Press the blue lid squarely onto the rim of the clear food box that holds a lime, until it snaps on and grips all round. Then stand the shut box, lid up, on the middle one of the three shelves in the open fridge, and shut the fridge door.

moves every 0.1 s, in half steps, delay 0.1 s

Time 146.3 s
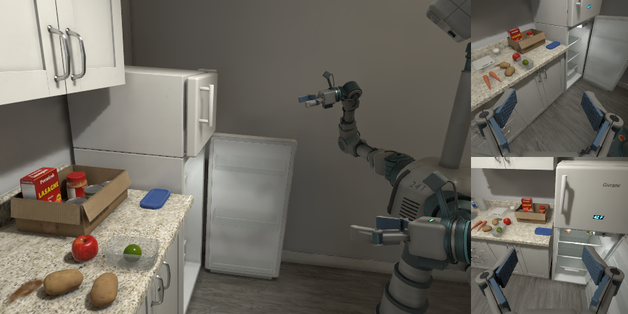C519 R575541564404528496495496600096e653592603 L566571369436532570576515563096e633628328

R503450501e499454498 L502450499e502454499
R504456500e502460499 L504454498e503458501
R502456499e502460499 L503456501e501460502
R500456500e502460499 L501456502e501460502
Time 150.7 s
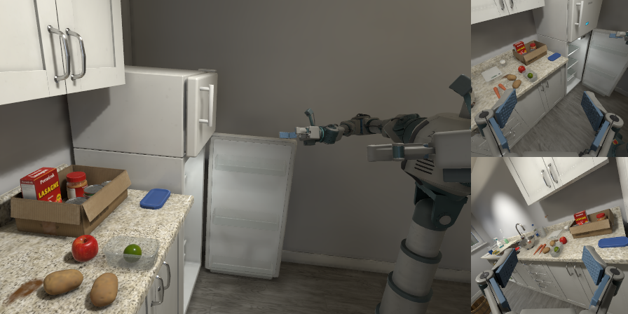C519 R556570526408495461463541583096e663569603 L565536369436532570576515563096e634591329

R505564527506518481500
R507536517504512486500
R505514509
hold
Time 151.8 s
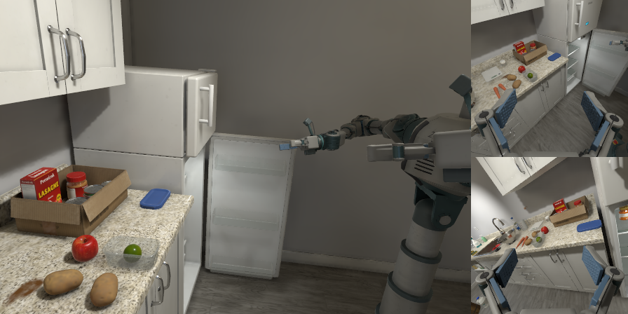C519 R556583531404508473478542588096e664570603 L565536369436532570576515563096e634591329

hold
B503500500
B510500501
B521500503
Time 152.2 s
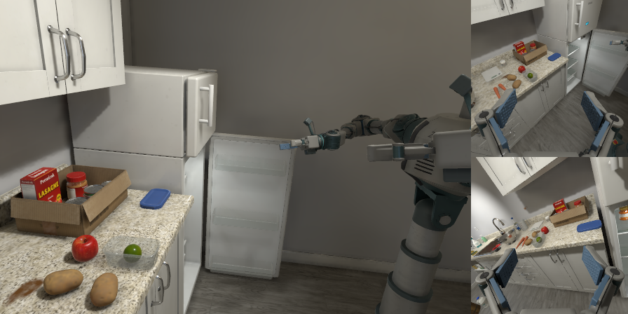C519 R556582531404508473478542588096e664570603 L565536369436532570576515563096e633591329

L495500503 B531500505
B541500506
B549500507
B556501508
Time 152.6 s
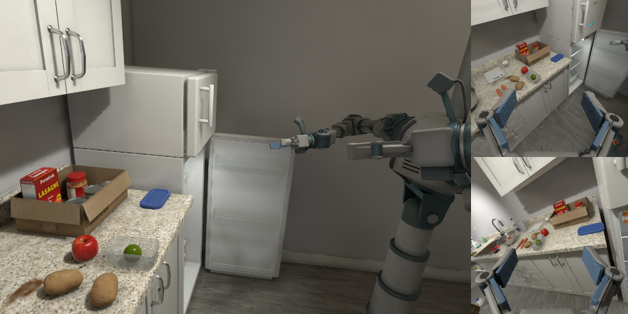C519 R544582531404508471477542588096e650570604 L555536369435532569576515564096e623591330

B562501509
B566501509
B568500510
B568500510
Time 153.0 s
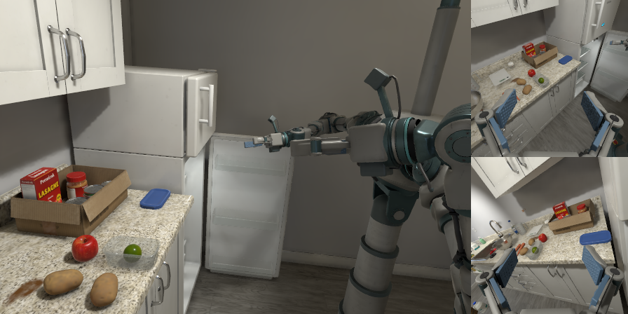C519 R516582531405508469475542587096e621570606 L531536369434532568574515566096e600591332

B567500510
B564501509
B560501508
B554500508
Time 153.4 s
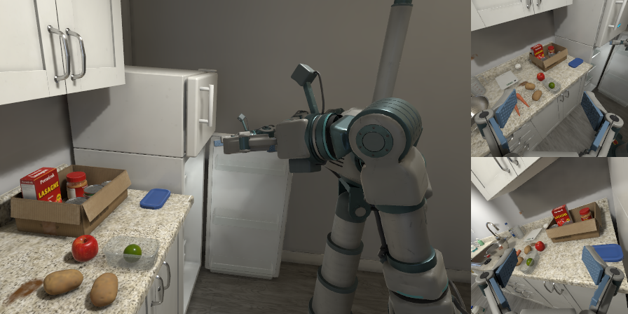C519 R485583530406508466472542586096e588570608 L504536369432532566572515568096e576591333

B547500507
B538500505
B528500504
B518500503
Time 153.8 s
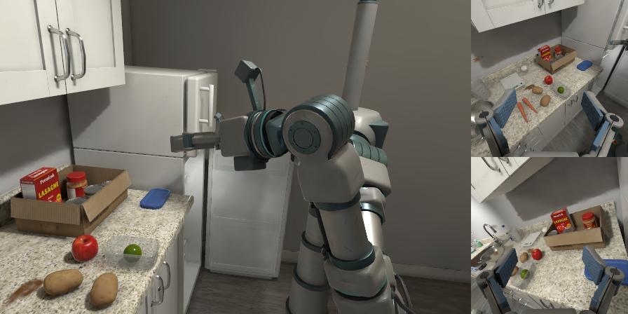C519 R462583528407508464471542586096e564570609 L485536368431532564571515569096e557591333

B508500501
hold
hold
R495508478503502492497 B500500500
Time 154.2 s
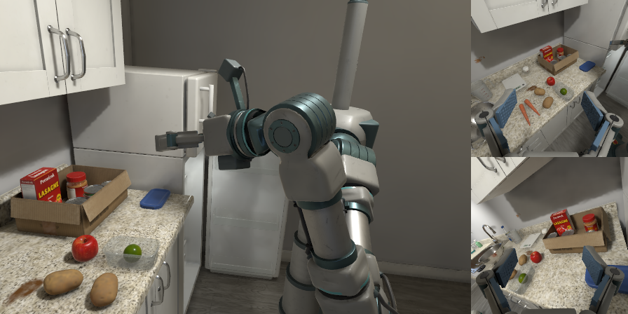C519 R458582528407508464470542586096e559570609 L481536367430532564570515570096e553591333

R481522451505506482493
R474534429509508475500
R473540416513508468496
R476540410514508466500
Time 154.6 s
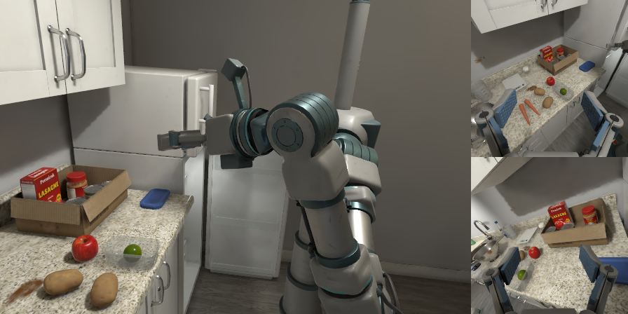C519 R455587519407519468478542588089e547577604 L482536368430532564570515570096e553591333

R479538411512508467496
R479538411512508467500
R478538414512508467496
R476538414512510467500
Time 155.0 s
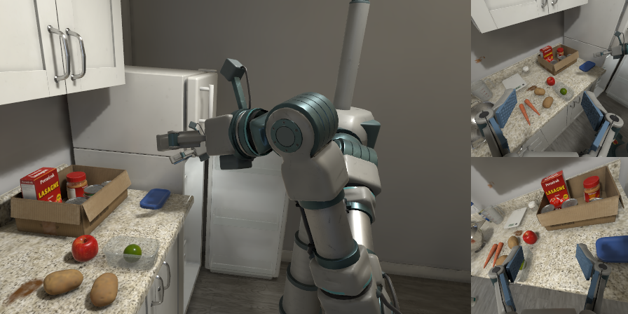C519 R449596499414544476493537593080e522585587 L482536367430532564570515570096e553591333

R477538416513510468496
R479538415513508468500
R479538415512508467497
R479538415510508467500
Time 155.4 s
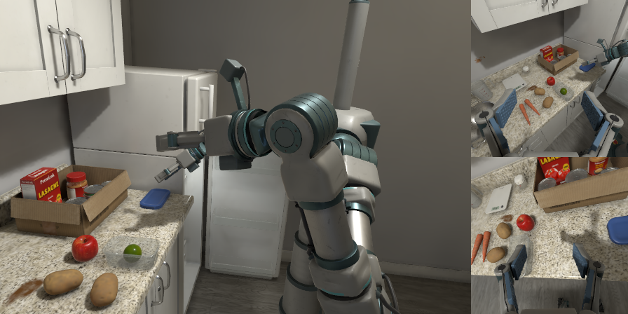C519 R443605480426566487507527596072e504587563 L482536367430532564570515570096e553591333

R479538415511508469495
R479536415511510469500
R477536416513510468497
R477536416511508469500
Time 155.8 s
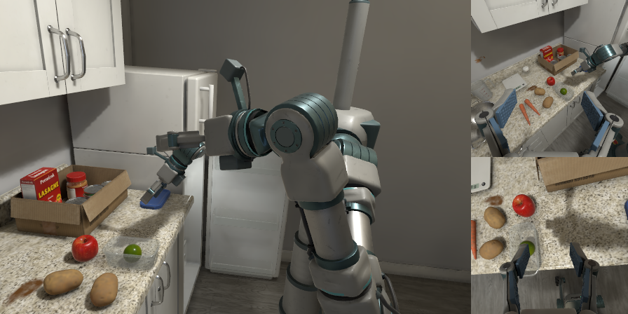C519 R438614462444583498519515597063e495584537 L482536367430532564570515570096e553591333

R479534420509508470500
R483528435507506475500
R489518455504504485500
R494508481501502493500
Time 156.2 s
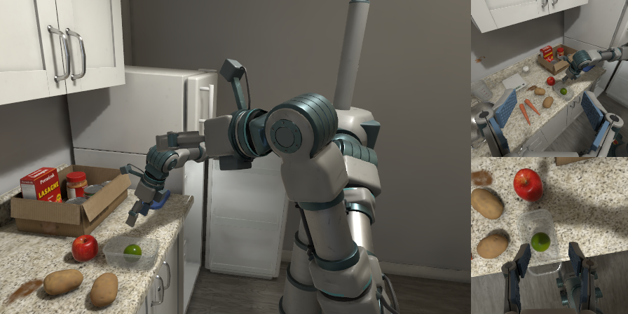C519 R433622444464593508526502596060e494579509 L482536367430532564570515570096e553591333

R497500499499502498497
hold
hold
R502498506
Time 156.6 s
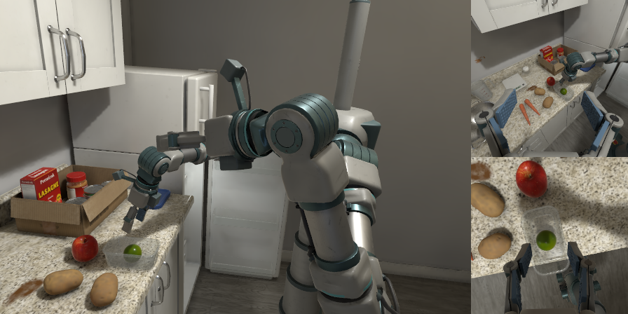C519 R432623441468594510528500596057e494577503 L482536367430532564570515570096e553591333

hold
hold
hold
R498524494501496502460
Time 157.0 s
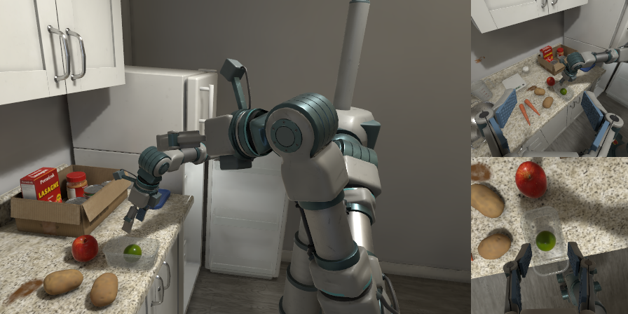C519 R432624441467594509528500596057e494577504 L482536367430532564570515570096e553591333

R495552489501494502460
R499560492500496500460
R500548496498498501460
R503526501
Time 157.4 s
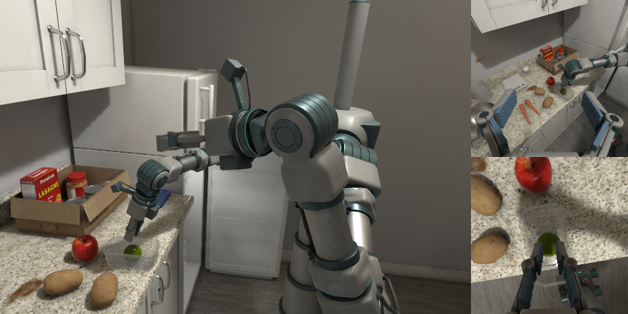C519 R431634439467594509525500597010e496580500 L482536367430532564570515570096e553591333

R503506503
hold
hold
hold
hold
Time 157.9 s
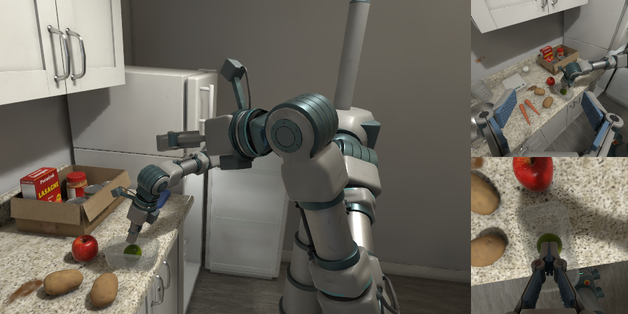C519 R431636439466594508525500597000e497582500 L482536367430532564570515570096e553591333

R502498504
R497500503
R497502503
R497504503
R495504504
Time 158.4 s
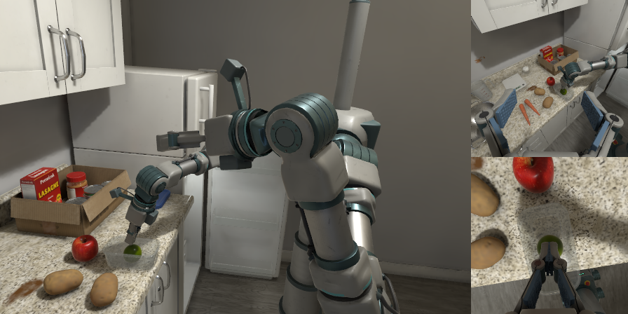C519 R430637439466594508525500597000e497582499 L482536367430532564570515570096e553591333

R495504504
R497504503
R502506504
R504496505
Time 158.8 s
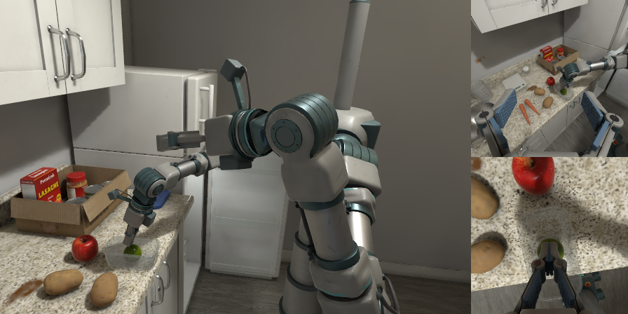C519 R428639439466594508525500597000e498581498 L482536367430532564570515570096e553591333

hold
hold
hold
hold
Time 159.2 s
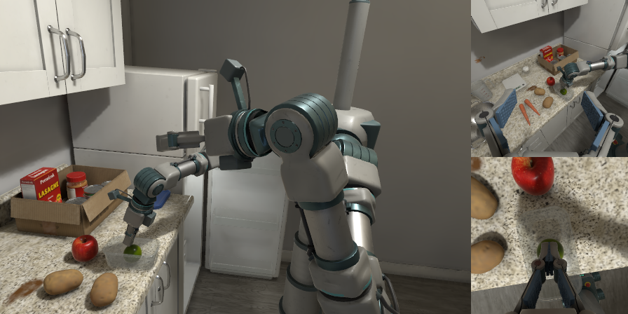C519 R429639439466594508525500597000e498582498 L482536367430532564570515570096e553591333

hold
R520498500
R539502500
R550506500
R551510502
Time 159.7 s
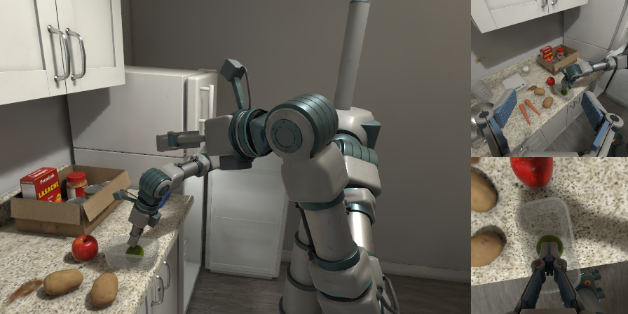C519 R434639439466594508524500597000e497584501 L482536367430532564570515570096e553591333

R550512500
R548506499
R532474504
R512442519502502499510
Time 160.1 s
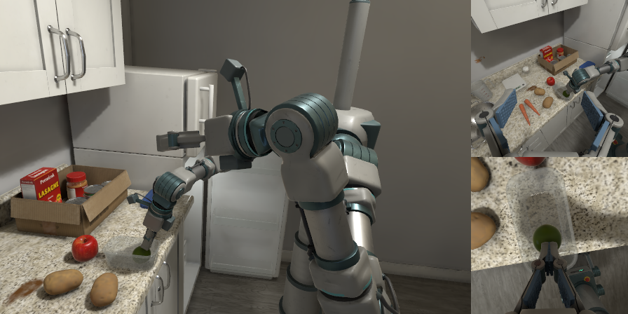C519 R443640438466594508524501597000e498589506 L482536367430532564570515570096e553591333

R502448556503508503507
R500474591506516508509
R501490613507522510500
R499492618507524510508
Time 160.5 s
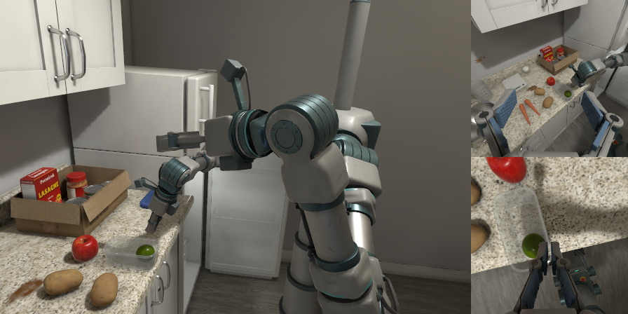C519 R444632452463592514532499595008e496588516 L482536367430532564570515570096e553591333

R499492618507522510500
R502492615507522510503
R500492602507520510500
R501494582506518508500
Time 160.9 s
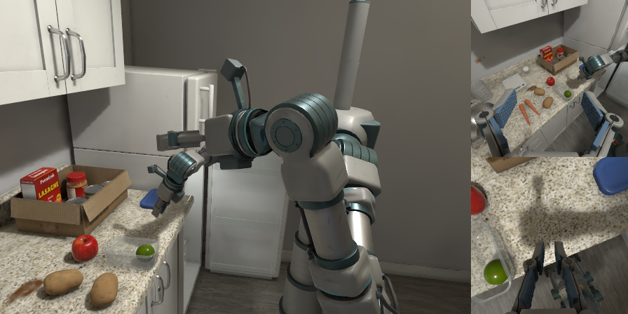C519 R443631476459588523547498588016e497590535 L482536367430532564570515570096e553591333

R501496548
R502496519503504501500
hold
hold
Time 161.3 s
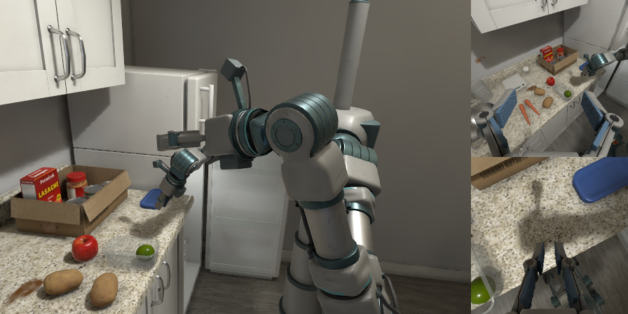C519 R443630484458586528552498585016e498591542 L482536367430532564570515570096e553591333

R499502518499510498500
R495506539497520499503
R493508555495528498500
R493510564493532499505
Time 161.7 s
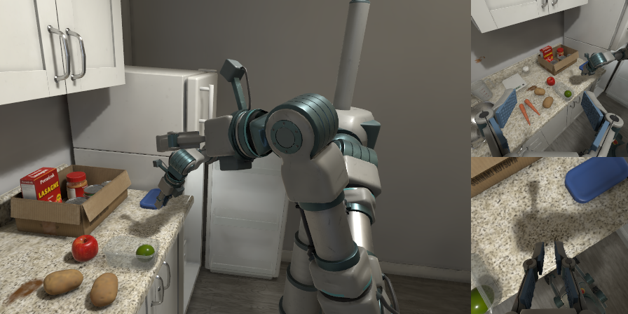C519 R442632489461587531560498580019e499591543 L482536367430532564570515570096e553591333

R492510567493534499500
R491510565495536498500
R491510565495536498500
R491512565495534498503
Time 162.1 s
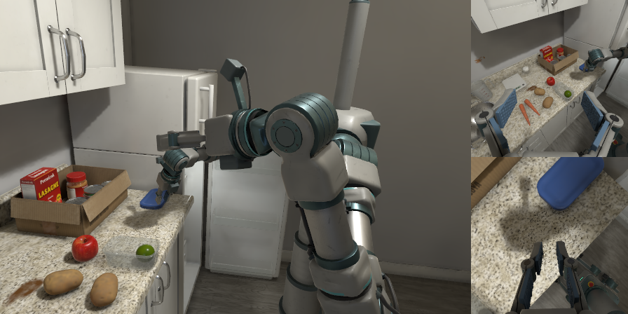C519 R440634503472589536579500562021e501593548 L482536367430532564570515570096e553591333

R492512567495534498500
R492510567495534498500
R493510564496534500500
R493510564496536500504
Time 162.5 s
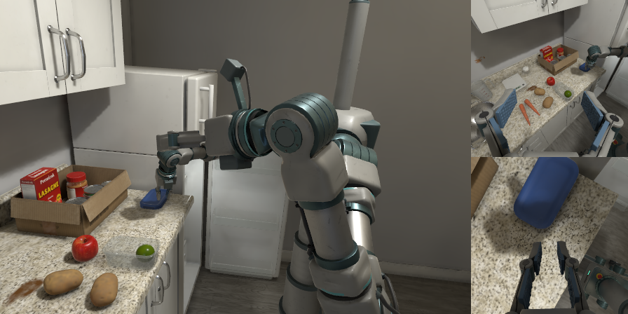C519 R437637516483591538592501540024e503594553 L482536367430532564570515570096e553591333

R491510565493536499500
R491510565493534499500
R491510565495534498500
R492510562495534498503
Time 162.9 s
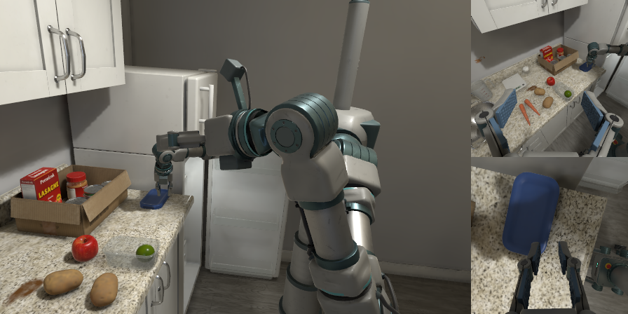C519 R435640530494593537599501514028e504594556 L482536367430532564570515570096e553591333

R491512560496532500500
R493518555496530500500
R497526534497518499500
R499532513498506501500
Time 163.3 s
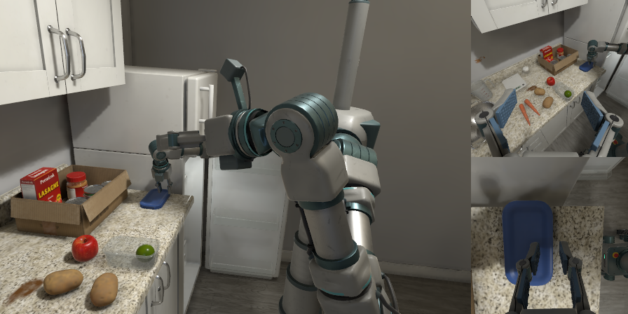C519 R433644542504594534600499491031e504593557 L482536367430532564570515570096e553591333

R501522502
R503506501501500502500
hold
hold
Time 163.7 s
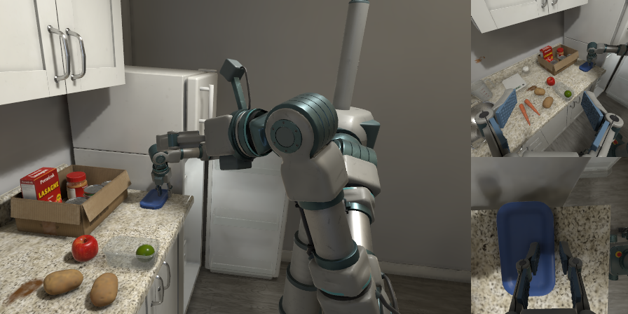C519 R433649543504594534599500490031e504594556 L482536367430532564570515570096e553591333

R503500503
R503504503
R503508501
R503510501
R503510501
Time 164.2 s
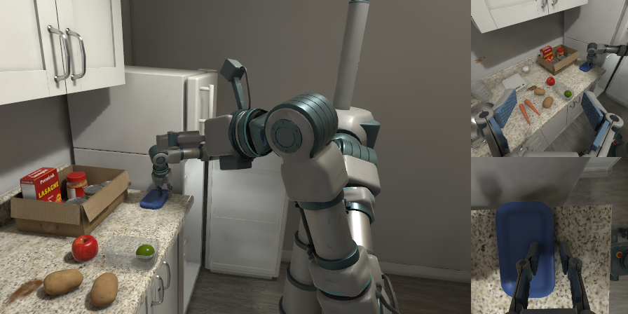C519 R433650543503594534599500490031e504595556 L482536367430532564570515570096e553591333

R503496501
hold
R502498504
hold
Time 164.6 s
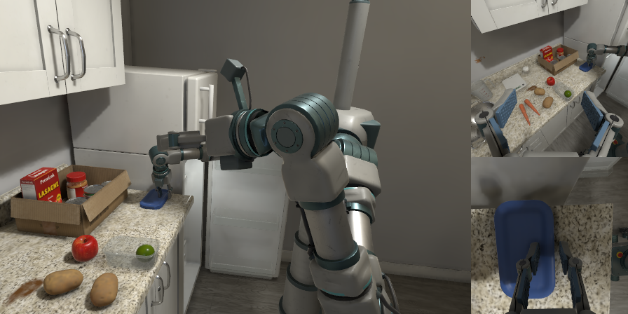C519 R433650542503594534599500490031e504595556 L482536367430532564570515570096e553591333

hold
hold
R503498503500500500469
hold
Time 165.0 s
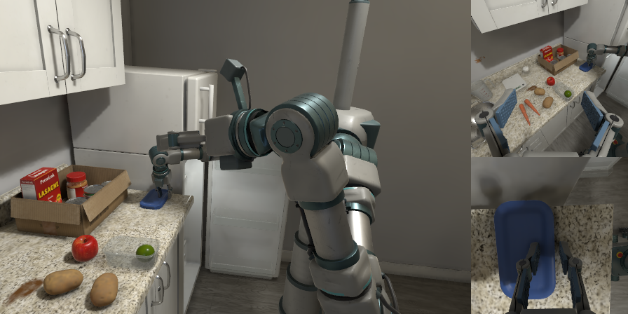C519 R433650543503594534599500490031e505595556 L482536367430532564570515570096e553591333

hold
R503498501
hold
hold
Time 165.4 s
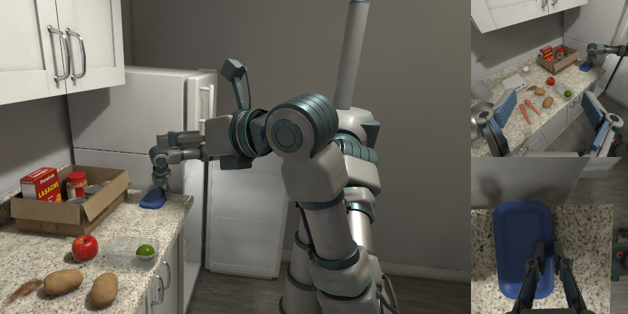C519 R433650543503594534599500490011e505595556 L482536367430532564570515570096e553591333

hold
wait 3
R503468501
R504442498500498500500
R503436488500488500500
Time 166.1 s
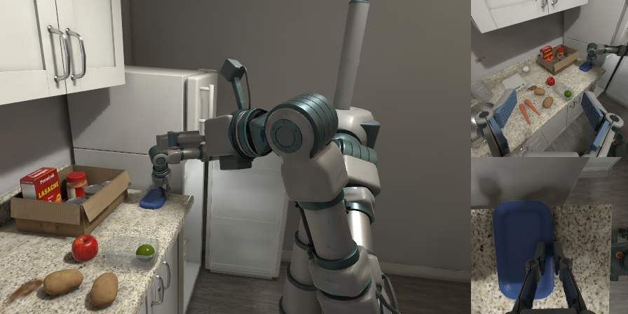C519 R433648542503594535599500490010e504594556 L482536367430532564570515570096e553591333

R503444477500476500500
R503458466500468500500
R503472462500464500500
R504480459500462500500
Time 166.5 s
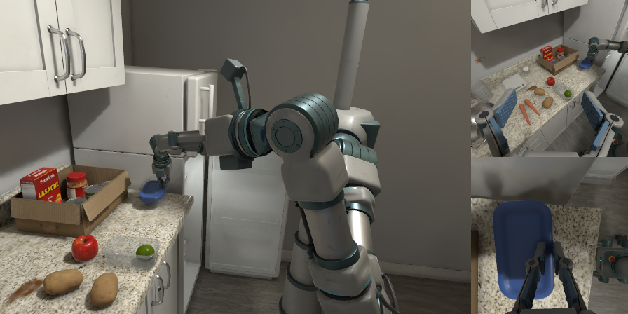C519 R433637538498594534600500505010e504591558 L482536367430532564570515570096e553591333

R504480459500462500500
R503480457500462500500
R503480457500462500500
R503478457500462500500
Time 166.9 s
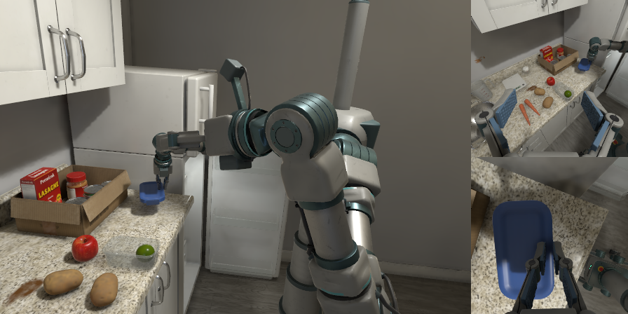C519 R433633528488594533594500533010e503591558 L482536367430532564570515570096e553591333

R502480460500464500500
R504480459499464498500
R504480459497462499500
R504478459498462501500
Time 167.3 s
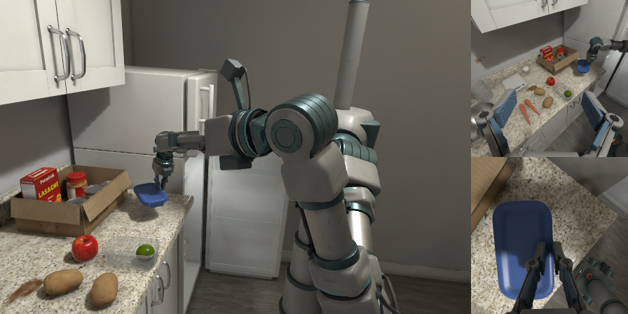C519 R433629519481594529582499558010e502589557 L482536367430532564570515570096e553591333

R504480459500462500500
R504480459500462500500
R503480457498462501500
R503478457498462501500
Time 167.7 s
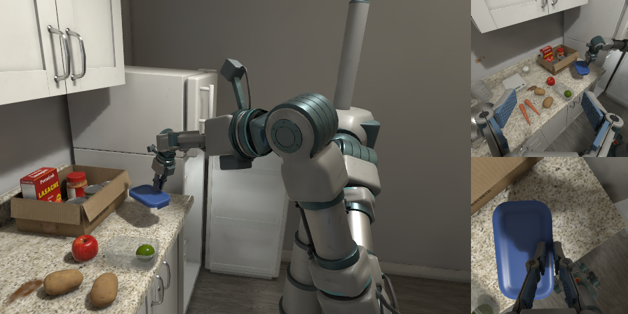C519 R434626509474594522562499579010e501588556 L482536367430532564570515570096e553591333

R504478459500462500500
R504480459500462500500
R504480459500464500500
R504478459498464501500
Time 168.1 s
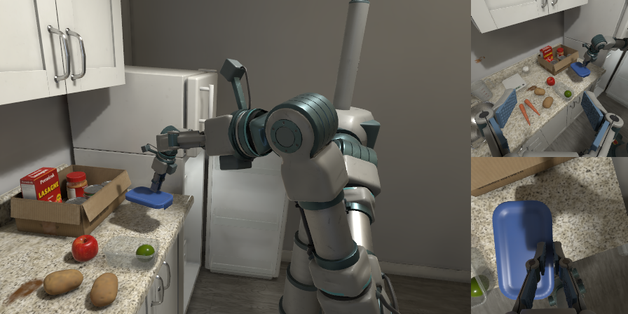C519 R434622500469594513537499593010e500585555 L482536367430532564570515570096e553591333

R505480461498464501500
R505484467500470500500
R503486477500478500500
R502490488498488501500
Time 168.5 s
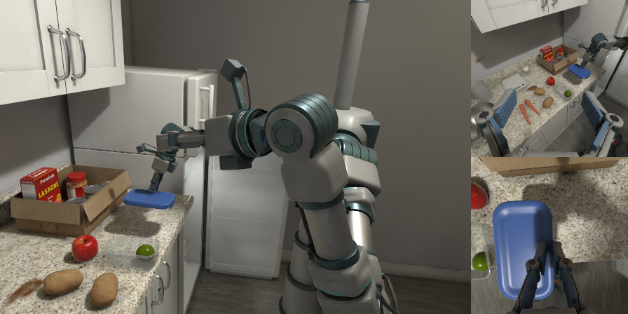C519 R434618491467594504513500599010e498583553 L482536367430532564570515570096e553591333

hold
R503498503
hold
hold
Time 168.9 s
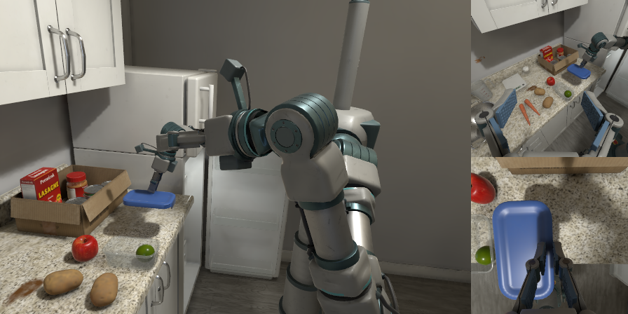C519 R434617489466594502507500600010e498583553 L482536367430532564570515570096e553591333

hold
R501510482494500501500
R499522461487500501500
R498530449483500501500
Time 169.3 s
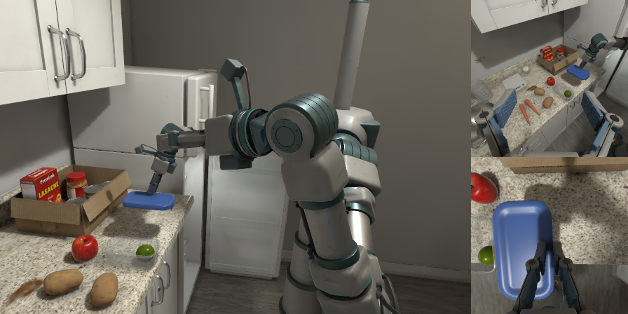C519 R434619487466594499507503600010e498584552 L482536367430532564570515570096e553591333

R497532442479500502500
R496536441477500503500
R495536439477498503500
R495536437477498503500
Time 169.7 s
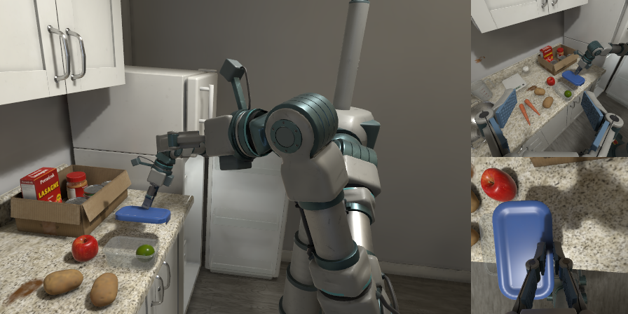C519 R433627474465593486507518598010e498590546 L482536367430532564570515570096e553591333

R497536438477500501500
R498530444475500502500
R498522455477500503500
R499514463
